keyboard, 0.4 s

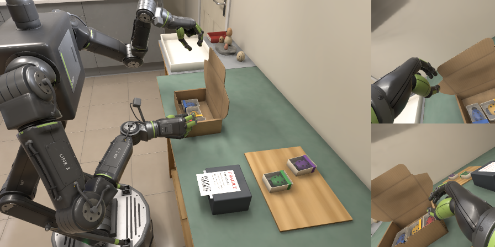R 9 565 722, 54 27 79, 84 -24 -49, 16, tips 15 31 124, 24 62 125, 6 62 126, -10 40 66, -21 39 60. L 32 392 960, 39 92 6, -89 39 -23, 26, tips 15 -26 125, 24 -67 126, 6 -67 126, -10 -40 66, -22 -39 60. Base. Camera 1516, 0 64 77, 100 0 0

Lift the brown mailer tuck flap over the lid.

R> x1 L> d42 r33 s44 i1 e2 j4
